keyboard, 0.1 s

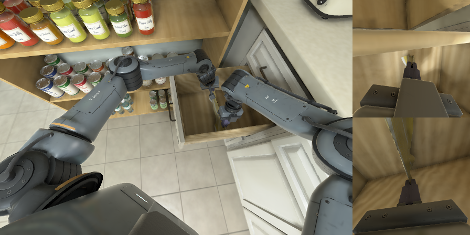R 256 596 193, 5 95 -30, 100 -2 9, 2. L 222 613 428, 41 88 24, 91 -40 -11, 2. Base. Head 31 69. Camera 1184, 0 93 36, 100 0 0

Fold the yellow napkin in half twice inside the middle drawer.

R> d3 r11 x2 L> d3 r10 w1 l1 x2
